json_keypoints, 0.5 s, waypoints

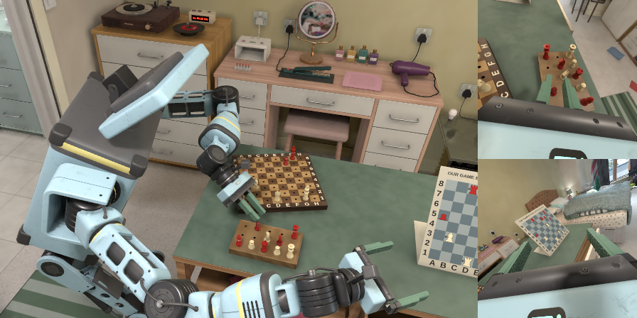R 787 -454 1168, 93 35 -8, 34 -93 -15, 110. L 504 -138 1012, 67 -48 -57, -58 -81 0, 21. Base. Camera 431 -981 1848, 1 80 -60, 100 0 2
{"right": {"points": [674.6, -495.7, 1178.0, 764.7, -393.2, 1177.8, 808.4, -514.1, 1158.6]}, "left": {"points": [424.1, -80.3, 1079.7, 492.2, -155.0, 1011.8, 516.4, -121.4, 1011.7]}, "base": [0.0, 0.0, 0.000]}

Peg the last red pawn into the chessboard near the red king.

{"right": {"points": [674.7, -495.5, 1178.2, 764.7, -393.0, 1178.0, 808.5, -513.9, 1158.8]}, "left": {"points": [424.4, -79.2, 1043.0, 492.3, -154.0, 975.1, 516.6, -120.4, 974.9]}}
